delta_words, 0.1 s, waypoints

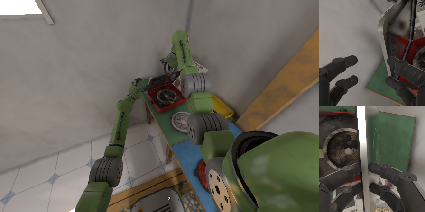R 65 394 735, -20 92 35, -43 -40 81, 6, tips 19 -20 146, 18 2 144, -18 2 145, -18 -21 146. L -122 442 645, 29 6 96, 68 69 -25, 45, tips 18 31 147, 18 -31 147, -18 -31 147, -18 31 146. Base. Head -20 46. Camera 672, 0 72 70, 100 0 0

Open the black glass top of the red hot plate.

R up 2 away 1 tipaway 0 close 6t500501499i500499500m500499499r500501500 L right 37 away 23 tipaway 0 open 1t500500500i500500500m500500500r500501500 B500500500 E501500
